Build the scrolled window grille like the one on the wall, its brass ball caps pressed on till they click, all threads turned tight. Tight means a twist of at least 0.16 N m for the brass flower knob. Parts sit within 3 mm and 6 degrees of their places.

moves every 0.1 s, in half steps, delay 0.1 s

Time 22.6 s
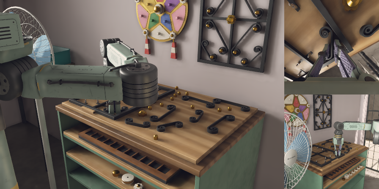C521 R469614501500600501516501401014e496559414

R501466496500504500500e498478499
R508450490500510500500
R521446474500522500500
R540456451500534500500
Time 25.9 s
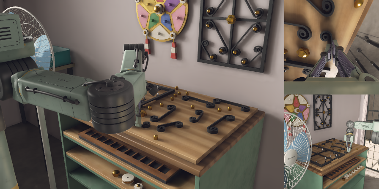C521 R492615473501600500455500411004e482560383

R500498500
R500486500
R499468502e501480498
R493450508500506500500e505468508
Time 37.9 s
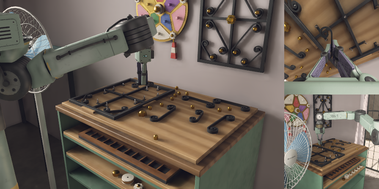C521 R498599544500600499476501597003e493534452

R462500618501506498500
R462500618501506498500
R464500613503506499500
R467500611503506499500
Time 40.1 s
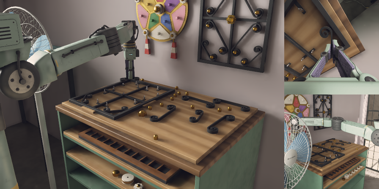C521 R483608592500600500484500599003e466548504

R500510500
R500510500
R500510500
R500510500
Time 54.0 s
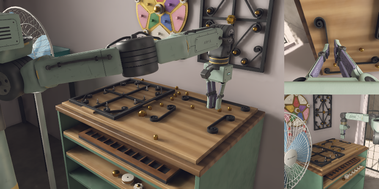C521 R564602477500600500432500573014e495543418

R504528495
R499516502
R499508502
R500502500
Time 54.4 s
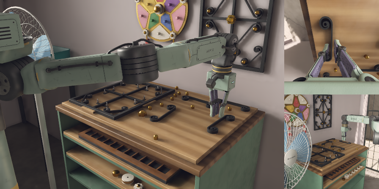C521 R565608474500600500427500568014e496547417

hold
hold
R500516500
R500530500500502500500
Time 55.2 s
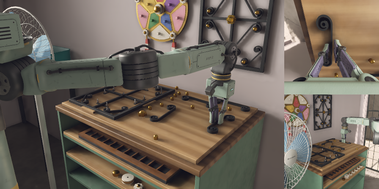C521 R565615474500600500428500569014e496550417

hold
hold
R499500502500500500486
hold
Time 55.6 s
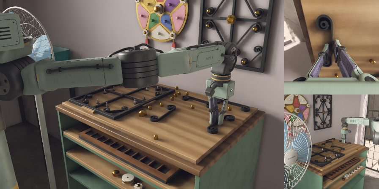C521 R565615474500600500428500569014e496550417

hold
hold
hold
hold
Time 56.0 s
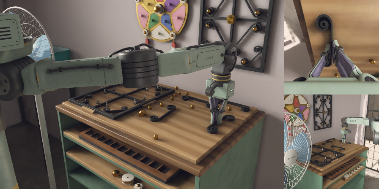C521 R565615475500600500428500569004e496550417

hold
hold
R500498500
R500486500
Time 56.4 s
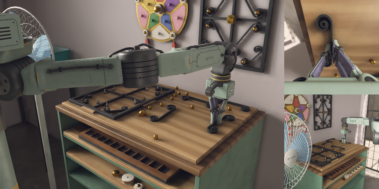C521 R565615475500600500428500569004e496550417

R500470500
R492450504500502500500
R479438511500504500500
R453440527500508500500e489460485
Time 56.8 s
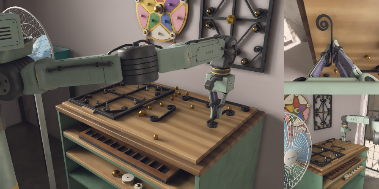C521 R564608475500600500428500570004e495547417

R427452541500512500500e488460481
R406470552500516500500e489468479
R397484557499518502500e490476486
R392496560499520502500e494482493
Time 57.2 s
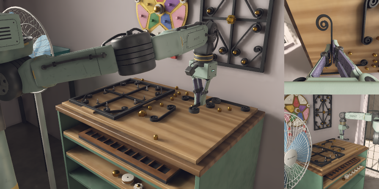C521 R548599484501600500435501576004e493540413

R394498560499520502500e497484503
R391500562501522503500e497480507
R394500560501522503500e498480516
R394500560501522503500e500480523
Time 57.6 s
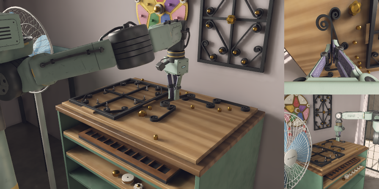C521 R526599496500600499448501585004e492535413

R394500560500522500500e501482530
R394498560500522500500e502480539
R394500560502520501500e505488544
R396500559501520503500e512514547
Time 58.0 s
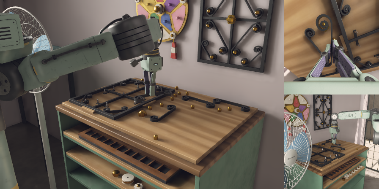C521 R504599509501600499462501592004e492531419

R395500559501518503500
R400502556499516502500
R407504553500514500500
R427516541500510500500
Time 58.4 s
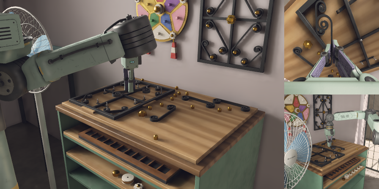C521 R483599521500600499473501596004e494532430

R449530528502506501500e500504539
R473534515
R492530505500502500500
R500520500
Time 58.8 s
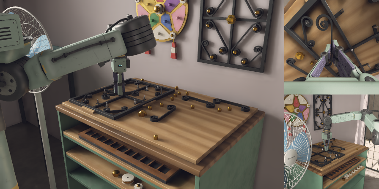C521 R473605526500600500477500597004e494533438

R502512501
R500504500
R500502500
hold
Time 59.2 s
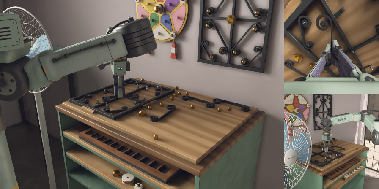C521 R473607526500600500478501598004e495534439

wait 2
R500500500
R502506501500498500500
R502510501
R500510500
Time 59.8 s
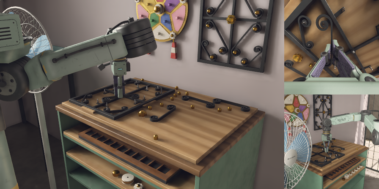C521 R474608526500600500477500597004e495535439

R500510500
R500510500
R500510500
R500510500
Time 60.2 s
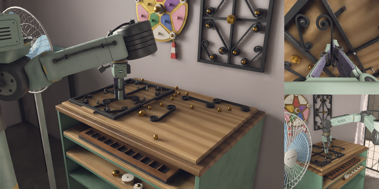C521 R474611526500600500477500597004e495536439

R500510500
R500514500
R500516500
R500520500
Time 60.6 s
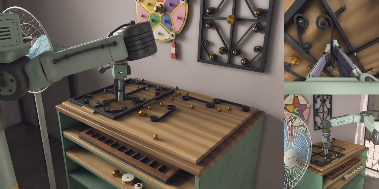C521 R474612526500600499477501597004e495537440

R501520498
hold
hold
R499502502500498500510
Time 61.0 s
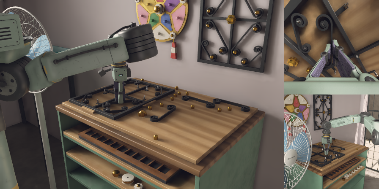C521 R474614526500600500477501597004e496538440

R499502502500498500508e499494502
hold
hold
R500498500
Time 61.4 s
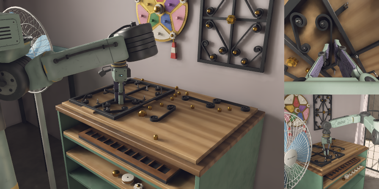C521 R474614526500600500476500597014e495538440

R500486500
R503470499
R511452493500494500500
R525442484500486500500
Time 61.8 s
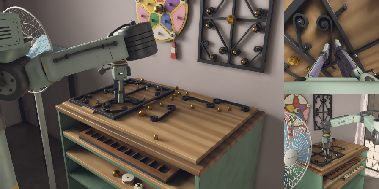C521 R474613526500600500476500597014e495536439

R552444464500478500500e494480448
R577458448500468500500e495492434
R597476436500460500500e497508424
R605490431500454500500e498522426
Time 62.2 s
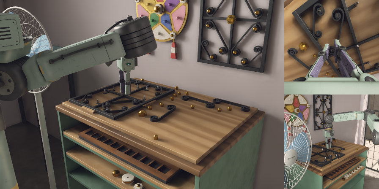C521 R484601519500600500462500592014e494533430

R608500429498452499500e496522432
R605502431498452499500e494520442
R597504434498458499500e494520453
R591508440500464500500e495522462
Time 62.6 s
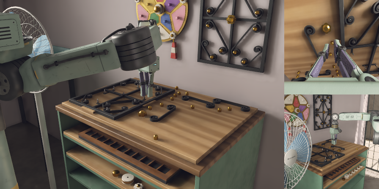C521 R506599505500600500433500575014e493538415

R570520456500474500500e497522473
R548534469499482497500e499520485
R522536487499492497500
R506530496
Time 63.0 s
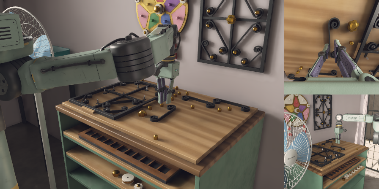C521 R520602496499600500421499561014e493542409

R500520500
R500512500
hold
hold
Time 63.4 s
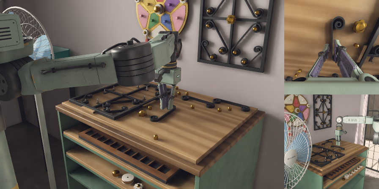C521 R522608494500600500419500559014e493545409

hold
R499516502500498500500
R499530502
R499534502
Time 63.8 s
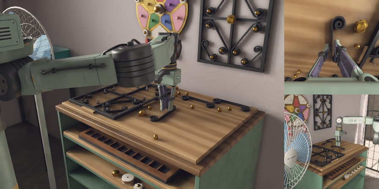C521 R522610495500600500419500559014e493546409

R499526502
hold
R500504500
hold
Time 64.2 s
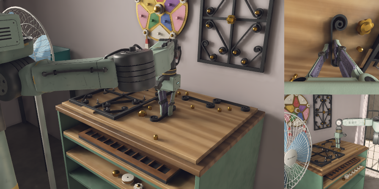C521 R522615495500600500419500559014e494549409

hold
R500500500500500500486
hold
hold
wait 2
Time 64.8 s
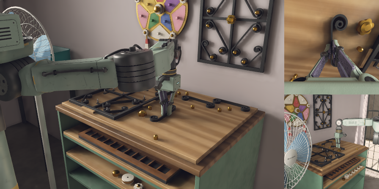C521 R522615495500600500419500559004e494549409

hold
hold
hold
R500492500
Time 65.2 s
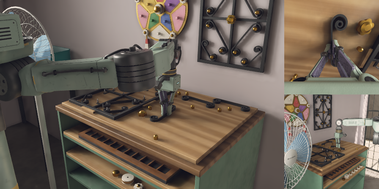C521 R522615495500600500419500559004e494549409

R500480500e498486499
R497462503500498500500e497472503
R488444508500496500500
R467436524500492500500
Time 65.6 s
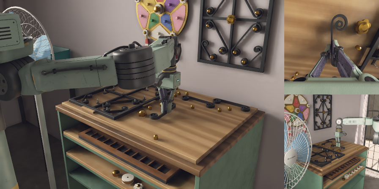C521 R521611495500600500419500558004e493546409

R439444543500488500500
R418462559500484500500e506476541
R409480566499480502500e508480552
R402492572499478502500e510488559
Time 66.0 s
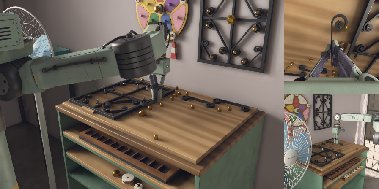C521 R510600503501600500414501551004e494540414

R398498573500476500500e510496566
R400500571502476501500e507498571
R400498573502476501500e505496577
R403498570500478500500e501496582
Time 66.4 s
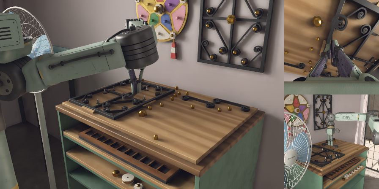C521 R489599518501600499407501536004e495538428

R401500570500478500500e497496588
R404502568501478503500e492498589
R409502566501482503500e488500588
R424510555502486501500e487504574
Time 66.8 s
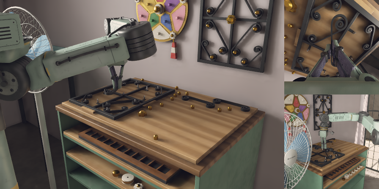C521 R469599533501600499402501520004e495537447

R439524543500490500500e488508560
R464532527500494500500
R485532511
R497526501
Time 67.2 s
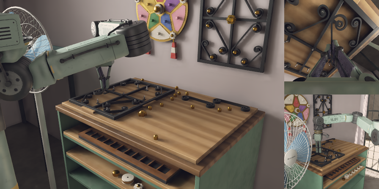C521 R456603542501600499401501513004e492539460

R500516500
R500508500
hold
R501502498
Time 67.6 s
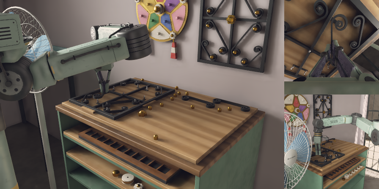C521 R455607542501600499401501513004e493541461

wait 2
R500498500
hold
R500500500
R502506501502498501500
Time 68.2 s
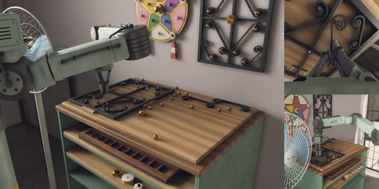C521 R455608542501600499401501513004e493541460

R502510501
R500510500
R500510500
R500510500
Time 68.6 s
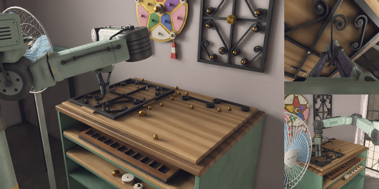C521 R456610542500600500401500512004e493542460

R500510500
R500510500
R500510500
R500514500500500500500
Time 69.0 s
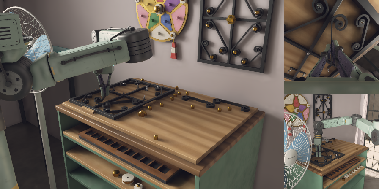C521 R456611542500600500401500512004e493544460

R498518499
R498520499
R498518499
hold
